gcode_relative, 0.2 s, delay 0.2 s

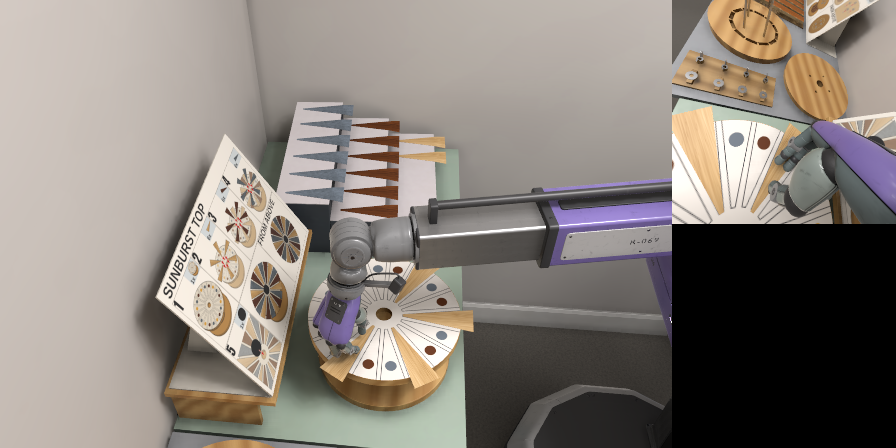R 692 144 151, -21 -36 -91, 45 79 -42, 20, tips 15 29 122, 23 64 123, 6 65 123, -8 31 78, -18 32 70. Base. Camera 602 826 1109, 12 -71 -69, -99 -13 -4

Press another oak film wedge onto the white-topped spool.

G91 G1 X1.4 Y1.9 Z-9.0 A0.0 B0.0 C0.0 S22.5
